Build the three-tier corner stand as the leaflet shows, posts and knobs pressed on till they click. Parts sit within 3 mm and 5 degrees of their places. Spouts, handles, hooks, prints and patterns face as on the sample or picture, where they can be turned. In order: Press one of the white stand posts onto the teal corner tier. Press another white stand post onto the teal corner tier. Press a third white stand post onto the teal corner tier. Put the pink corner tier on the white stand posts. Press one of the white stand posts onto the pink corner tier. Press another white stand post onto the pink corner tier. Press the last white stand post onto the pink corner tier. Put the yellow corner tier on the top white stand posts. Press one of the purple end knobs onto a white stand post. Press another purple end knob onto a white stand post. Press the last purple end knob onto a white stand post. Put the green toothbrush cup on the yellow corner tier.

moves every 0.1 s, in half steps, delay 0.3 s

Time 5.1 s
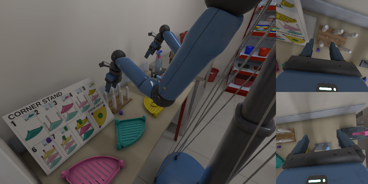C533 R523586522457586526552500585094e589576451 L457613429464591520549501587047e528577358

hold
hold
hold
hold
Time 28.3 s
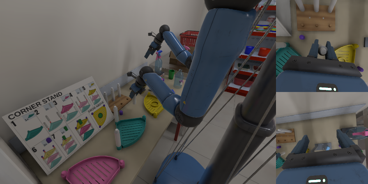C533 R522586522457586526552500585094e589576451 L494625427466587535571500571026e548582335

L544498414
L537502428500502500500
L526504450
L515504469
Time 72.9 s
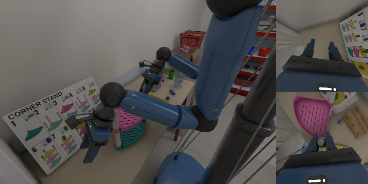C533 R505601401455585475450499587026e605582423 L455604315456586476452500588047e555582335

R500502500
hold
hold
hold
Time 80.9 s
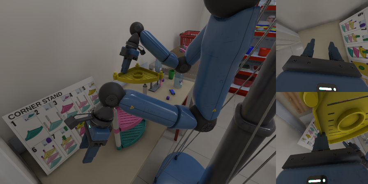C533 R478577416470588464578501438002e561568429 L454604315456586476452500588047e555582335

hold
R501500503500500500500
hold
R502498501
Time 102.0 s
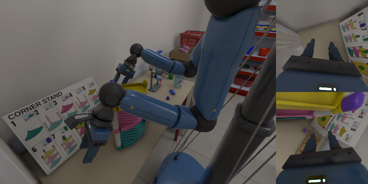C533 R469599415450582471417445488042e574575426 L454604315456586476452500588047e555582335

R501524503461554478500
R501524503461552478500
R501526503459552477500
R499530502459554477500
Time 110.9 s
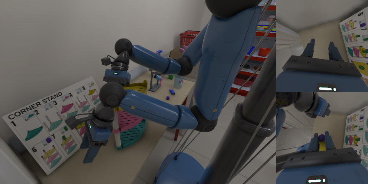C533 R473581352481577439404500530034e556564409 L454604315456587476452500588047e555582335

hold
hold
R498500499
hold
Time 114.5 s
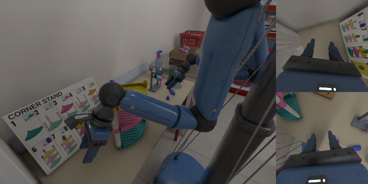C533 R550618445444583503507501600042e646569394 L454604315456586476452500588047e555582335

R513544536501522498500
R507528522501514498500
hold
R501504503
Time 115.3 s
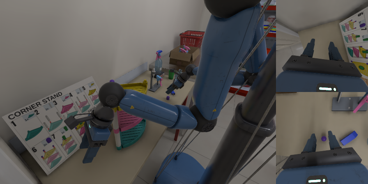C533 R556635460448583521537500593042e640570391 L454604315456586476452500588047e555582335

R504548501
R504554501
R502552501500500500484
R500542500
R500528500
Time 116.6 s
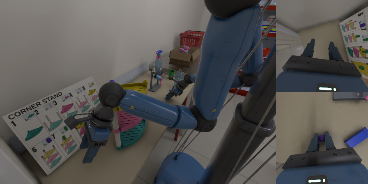C533 R556650460448583521537500593023e637572393 L454604315456586476452500588047e555582335

R499458497
R492444487500494500500
R481434475500484500500
R469426460500476500500
R458424450500472500500
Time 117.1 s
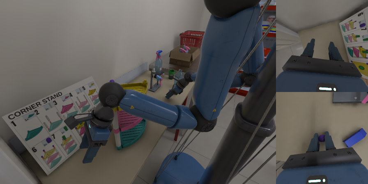C533 R556644460448583520536500593023e640571392 L454604315456586476452500588047e555582335

R456426445499470502500
R454426442499468502500
R454426442498468499500
R454426442498470499500
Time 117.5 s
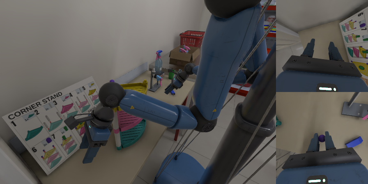C533 R549628450446583511519499598023e646571399 L454604315456586476452500588047e555582335

R454426442500472500500
R454428442500474500500
R453428439497474501500
R454428442498476499500
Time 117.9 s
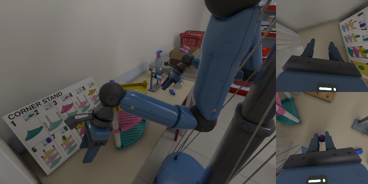C533 R539611437445583498496500600023e644574411 L454604315456586476452500588047e555582335

R454426442498478499500
R454426442500478500500
R456428443500480500500
R458430445498482499500
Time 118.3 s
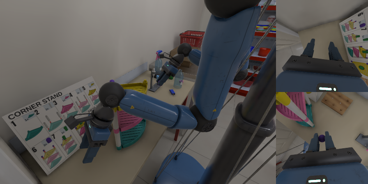C533 R528593422446583486475500597023e630580421 L454604315456586476452500588047e555582335

R462436451498484499500
R469448460500488500500
R480464472500492500500
R489476483
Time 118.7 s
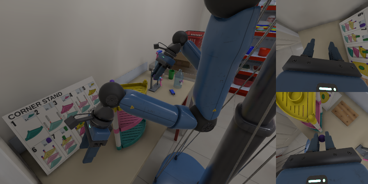C533 R520579412448583480463500593023e608582424 L454604315456586476452500588047e555582335

R494488494499498502500
hold
hold
hold
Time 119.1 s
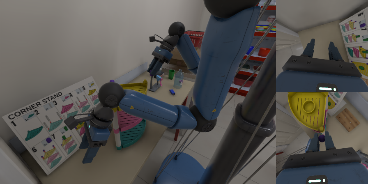C533 R515572406450583477459500591023e599582423 L454604315456587476452500588047e555582335

hold
R501500498
hold
R494500498
R482502492
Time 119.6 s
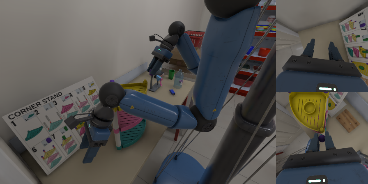C533 R515572406449583477458500591023e599582423 L454604315456586476452500588047e555582335

R471506486
R465510484
R470514488
R480514491
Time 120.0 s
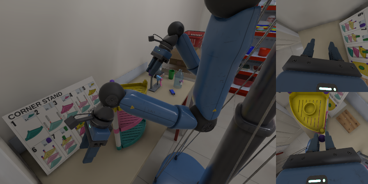C533 R512573404449583477458500591023e597581423 L454604315456586476452500588047e555582335

R489510494
R498508499
R500512500
R500516500
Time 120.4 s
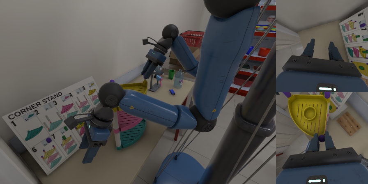C533 R507575402449583477458500591023e595581422 L454604315456587476452500588047e555582335

R500518500
R500520500
R500518500
R500514500
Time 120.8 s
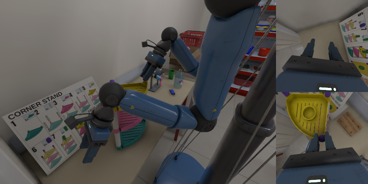C533 R507578402449583477458500591023e597581423 L454604315456586476452500588047e555582335

R500520500
R500528500499500496500
R498530499
hold
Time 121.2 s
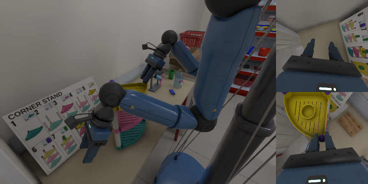C533 R507580402448582477458499591023e599582423 L455604315456586476452500588047e555582335

hold
R498516499502500494510
R498506499502500494519
R498502499
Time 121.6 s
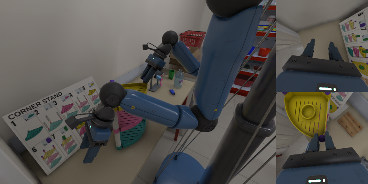C533 R507580402448582476458500591023e600582423 L455604315456586476452500588047e555582335

hold
hold
hold
R502498501
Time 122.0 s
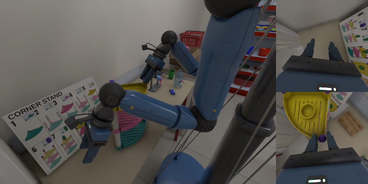C533 R506581402450583477458500591042e598582423 L454604316456587476452500588047e555582335

hold
hold
hold
hold
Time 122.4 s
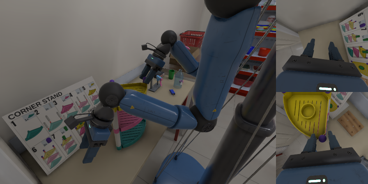C533 R507581402450583477458500591042e598582423 L454604315456586476452500588047e555582335

R502480501
R504460506
R513460524500506500500
R524472546500512500500
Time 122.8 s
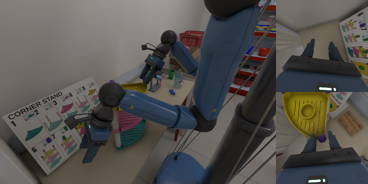C533 R507580402450583477458500591042e597581423 L454604315456587476452500588047e555582335

R534488573501520498500
R536502593501526498540
R528516603500530500540
R520526606501532498540
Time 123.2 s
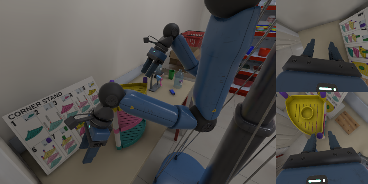C533 R510573409448583480464500593042e597582424 L454604315456587476452500588047e555582335

R521532605501534498540
R526532604501534498528
R535528601501534498500
R544524600503536499500
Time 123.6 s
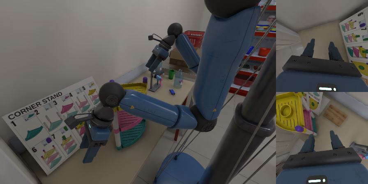C533 R517577435446584494490501599075e606582425 L454604316456586476452500588047e555582335

R548522599503536499500
R548524601501536498500
R546526600501536498500
R546528598501534498500
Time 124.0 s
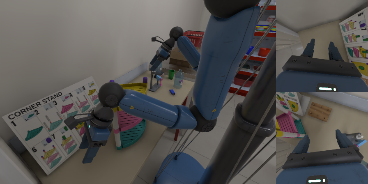C533 R524582454446584506513501599088e612582422 L454604315456587476452500588047e555582335

R547528597501534498500
R550528595501534498500
R552530596501534498500
R554532595501532498500
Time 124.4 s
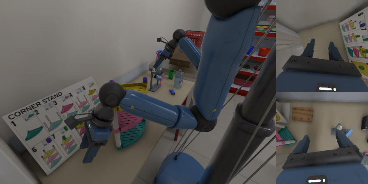C533 R536589479451585521541501591088e613582420 L454604315456587476452500588047e555582335

R555534593501532498500
R555536591501530498500
R554540588501528498500
R554542588501526498500
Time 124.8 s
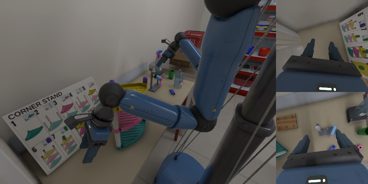C533 R546595497458585530559501580088e610582422 L454604315456587476452500588047e555582335

R555544587501526498500
R557546585501524498500
R557546585501522498500
R556546583501522498500
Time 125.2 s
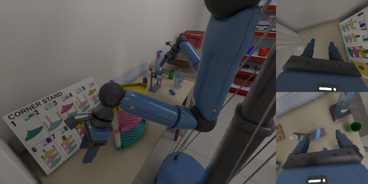C533 R558603517465586538575501567088e608582427 L454604315456587476452500588047e555582335

R557546581501522498500
R556546578501520498500
R550542570501516498500
R543536559501512498500
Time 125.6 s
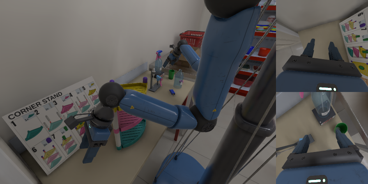C533 R572615537474586543586501551088e606581436 L454604315456587476452500588047e555582335

R530524542500508500500
R519514525500506500500
R509506511
hold
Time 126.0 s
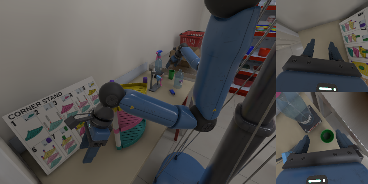C533 R580622549478587545590500543088e606580445 L454604316456586476452500588047e555582335

hold
hold
hold
R499520497
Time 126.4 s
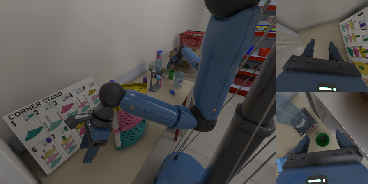C533 R582623552479587545591500542088e606579446 L454604315456586476452500588047e555582335

R497540497
R497554497
R497556497
R499550497
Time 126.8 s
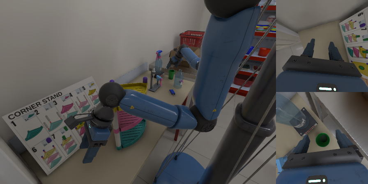C533 R582627551479587545591500542088e606580446 L454604315456586476452500588047e555582335

R500542500500500500497
R500532500
R500522500
R500510500
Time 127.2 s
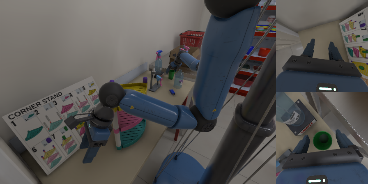C533 R581638551479587545591500542088e606580446 L454604315456587476452500588047e555582335

R501502498500500500497
hold
R500500500500500500497
hold
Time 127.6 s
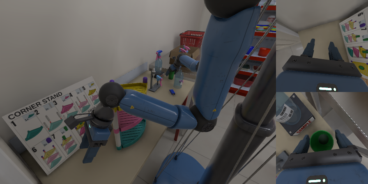C533 R581642551479587545591500542082e606579446 L454604315456586476452500588047e555582335

R500498500500500500497
hold
R500500500500500500497
hold
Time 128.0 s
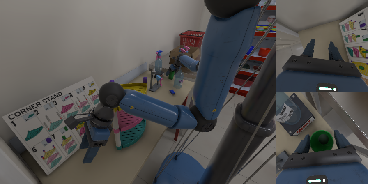C533 R581642551479587545591500542076e606579446 L454604315456586476452500588047e555582335

R500500500500500500497
hold
R500498500500500500497
hold
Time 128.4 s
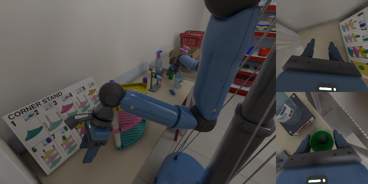C533 R581642551479587545591500542070e606579446 L454604315456586476452500588047e555582335

R500500500500500500497
hold
R500500500500500500497
hold
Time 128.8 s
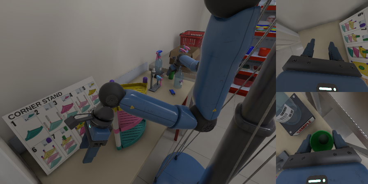C533 R581642551479587545591500542064e606579446 L454604315456586476452500588047e555582335

R500498500500500500497
hold
R501500498500500500497
hold
hold
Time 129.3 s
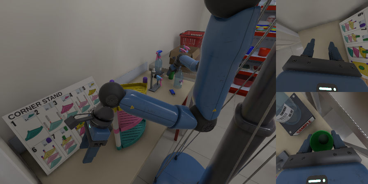C533 R581642551479587545591500542060e605579446 L454604315456586476452500588047e555582335

hold
R500478500
R498456499
R487440487502496501500
R475430474502492501500
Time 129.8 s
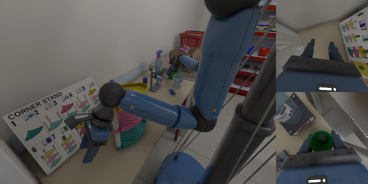C533 R581640551479587545591500542060e606580446 L454604316456586476452500588047e555582335

R461428459504488501500
R450430449506486500500
R445432439508484503500
R444432436511482504500
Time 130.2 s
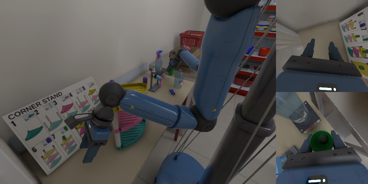C533 R576626546476586546589500546060e606581440 L454604316456586476452500588047e555582335

R446434435513480505500
R446434435513480506500
R446434435514478507500
R447434433514478507500
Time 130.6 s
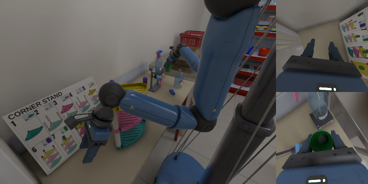C533 R563609530467580549581497559060e607582429 L454604315456586476452500588047e555582335

R448434431514478509500
R446436431514476509500
R444440428512474508500
R443446425512474508500
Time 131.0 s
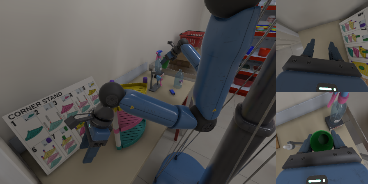C533 R553596517456574552572494570060e611582419 L454604315456586476452500588047e555582335

R443452421509472510500
R439456418508470509500
R438464415504468506500
R439472413503466503500
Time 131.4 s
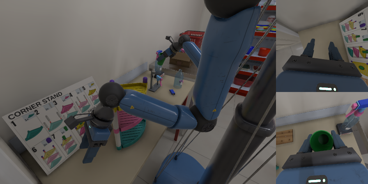C533 R540584500442566548557491582060e616581414 L454604315456586476452500588047e555582335

R438478409501466503500
R439482407500466500500
R441484408499466497500
R441486406498466495500
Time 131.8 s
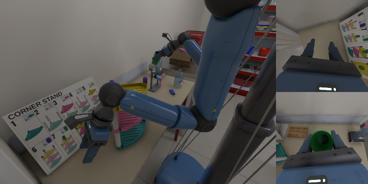C533 R527577480430563534536490593060e619581415 L454604315456586476452500588047e555582335

R443486406496466492500
R446486405495466490500
R446484405496468488500
R447484403496468486500
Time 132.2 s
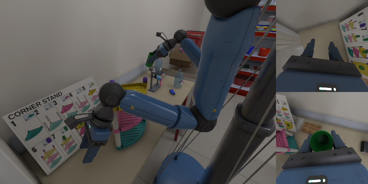C533 R513573457426567512508490599060e615582421 L454604315456586476452500588047e555582335

R448484404495470484500
R450486405495470484500
R450486405497472484500
R453488403500474483500
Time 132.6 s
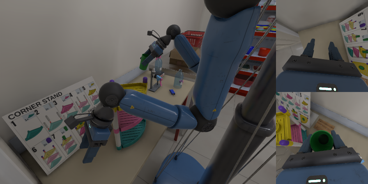C533 R504570438432573496486493599060e600582426 L454604316456586476452500588047e555582335

R455490404500474483500
R455492404499474485500
R457496403500476487500
R464498401501476490500
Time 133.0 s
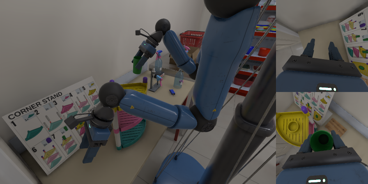C533 R493567416444581483466496594060e581578425 L454604315456586476452500588047e555582335

R473500400501476492500
R483502401500478494500
R491504415501482496500
R497506435501486498500
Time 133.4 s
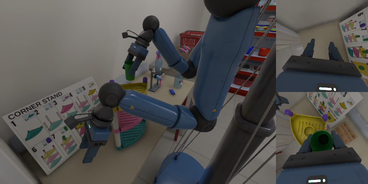C533 R485567394456586474449499586060e568572418 L454604315456586476452500588047e555582335

R500512462498492499500
R501518485497496501500
R501512498
hold
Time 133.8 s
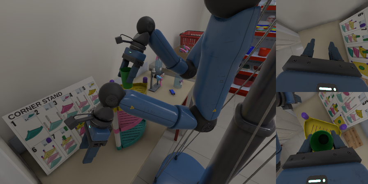C533 R484569379461587471440500580060e566570412 L454604315456587476452500588047e555582335

R499498502500500500500
R500500500
hold
hold
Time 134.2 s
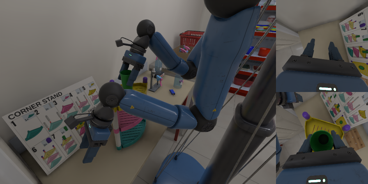C533 R484571379460587470439500580060e567571413 L454604316456586476452500588047e555582335

hold
R500506500
R499512497
R501514498
R500514500
